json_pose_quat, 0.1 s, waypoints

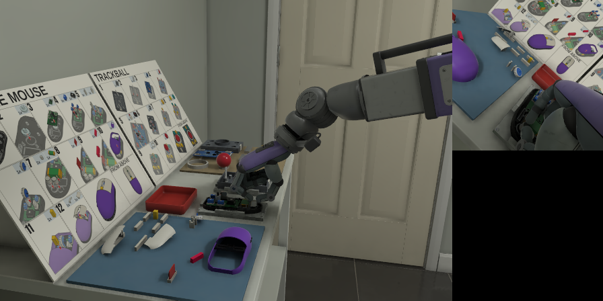R 678 18 23, 1 6 -100, 90 44 4, 0, tips 18 37 104, 20 57 104, 7 32 69, -8 28 65, -17 31 57. Base. Camera 338 726 371, 48 -83 -29, -87 -50 1
{"arm": {"position": [0.678, 0.018, 0.023], "rotation": [0.009, -0.531, -0.847, -0.027], "gripper": 0.000, "thumb": [0.018, 0.037, 0.104], "index": [0.020, 0.057, 0.104], "middle": [0.007, 0.032, 0.069], "ring": [-0.008, 0.028, 0.065], "little": [-0.017, 0.031, 0.057]}, "base": [0.000, 0.000, 0.000]}

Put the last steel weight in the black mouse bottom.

{"arm": {"position": [0.677, 0.019, 0.020], "rotation": [-0.034, -0.526, -0.845, -0.087], "thumb": [0.019, 0.042, 0.102], "index": [0.020, 0.052, 0.101], "middle": [0.007, 0.033, 0.069], "ring": [-0.008, 0.027, 0.065], "little": [-0.016, 0.031, 0.057]}}
